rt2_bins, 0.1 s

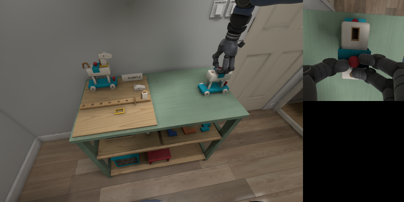R 776 -403 157, 1 -1 -100, -99 -15 -1, 9, tips 0 -19 159, 15 18 160, -15 7 159. Camera 136 -8 589, 68 -1 -73, -2 -100 0

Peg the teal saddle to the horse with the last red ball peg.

0 128 128 128 128 128 128 244 128 127 129 128 131 130 128 128 128
